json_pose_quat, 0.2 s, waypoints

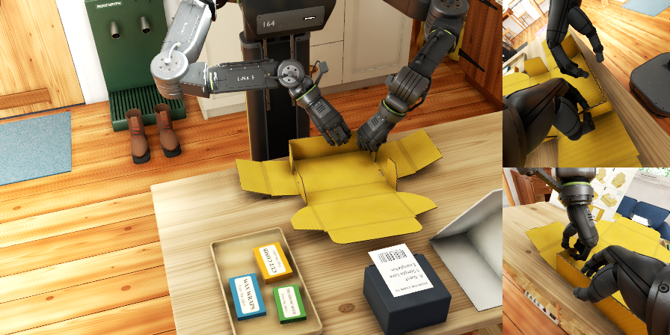R 473 40 65, -14 43 -89, 97 25 -3, 28, tips 13 18 104, 17 58 105, 4 60 105, -10 59 102, -24 58 92. L 518 107 39, -20 22 -95, -7 97 24, 0, tips 13 -29 90, 16 -41 90, 6 -38 53, -8 -36 47, -18 -35 42. Base. Camera 1597 -351 896, -78 11 -62, 19 98 -7
{"right": {"position": [0.473, 0.040, 0.065], "rotation": [0.192, -0.597, -0.767, -0.133], "gripper": 0.028, "thumb": [0.013, 0.018, 0.104], "index": [0.017, 0.058, 0.105], "middle": [0.004, 0.060, 0.105], "ring": [-0.010, 0.059, 0.102], "little": [-0.024, 0.058, 0.092]}, "left": {"position": [0.518, 0.107, 0.039], "rotation": [0.096, 0.044, -0.988, -0.116], "gripper": 0.000, "thumb": [0.013, -0.029, 0.090], "index": [0.016, -0.041, 0.090], "middle": [0.006, -0.038, 0.053], "ring": [-0.008, -0.036, 0.047], "little": [-0.018, -0.035, 0.042]}, "base": [0.000, 0.000, 0.000]}

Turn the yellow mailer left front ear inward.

{"right": {"position": [0.474, 0.040, 0.056], "gripper": 0.021, "thumb": [0.013, 0.022, 0.104], "index": [0.017, 0.053, 0.105], "middle": [0.004, 0.056, 0.105], "ring": [-0.010, 0.054, 0.102], "little": [-0.023, 0.053, 0.092]}, "left": {"position": [0.518, 0.108, 0.034], "rotation": [0.095, 0.045, -0.987, -0.119], "thumb": [0.020, -0.049, 0.078], "index": [0.019, -0.028, 0.082], "ring": [-0.009, -0.035, 0.047]}}
